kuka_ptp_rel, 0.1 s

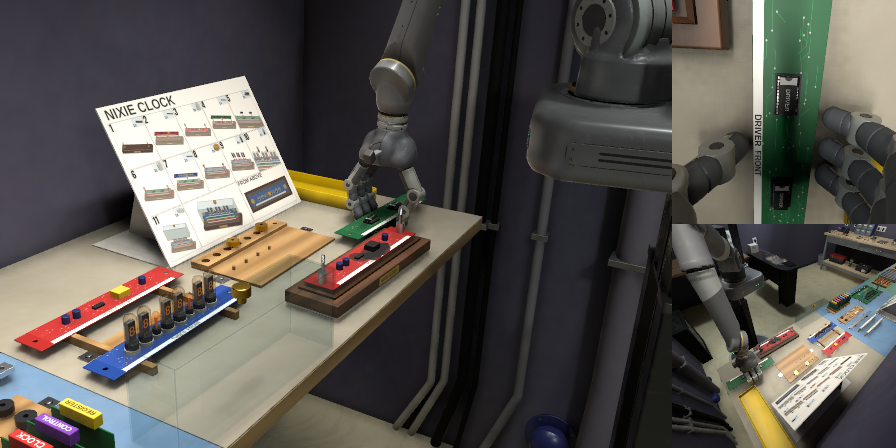R joints 46 51 10 113 -31 18 -4, 448 -286 30, 4 -1 -100, 96 -26 4, 64, tips 0 -45 176, 30 42 178, 0 42 178, -30 42 178. Torso joints 890. Base. Camera 135 1078 541, 27 -89 -36, -95 -30 3

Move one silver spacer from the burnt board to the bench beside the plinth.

PTP_REL {A1 0.67, A2 -2.01, A3 0.88, A4 0.84, A5 0.15, A6 1.52, A7 -0.85}
GRIP(58.2)
SET_thumb({thumb_x 0.0, thumb_y 4.4, thumb_z 0.0})
SET_index({index_x 0.0, index_y -4.4, index_z 0.0})
SET_middle({middle_x 0.0, middle_y -4.4, middle_z -0.1})
SET_ring({ring_x 0.0, ring_y -4.4, ring_z -0.1})
